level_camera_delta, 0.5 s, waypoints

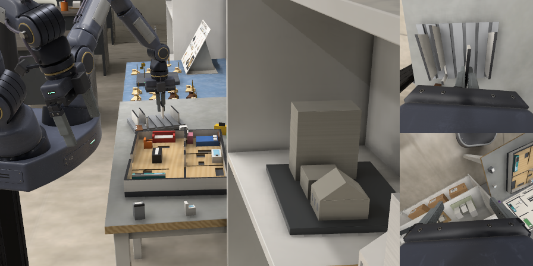R -253 370 1119, 23 96 15, 24 -21 95, 110. L -164 631 2107, 0 100 0, 98 0 20, 5. Base. Camera 709, -1 33 94, 100 2 0

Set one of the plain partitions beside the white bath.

R500500500 L554480383499564500495 B500500500
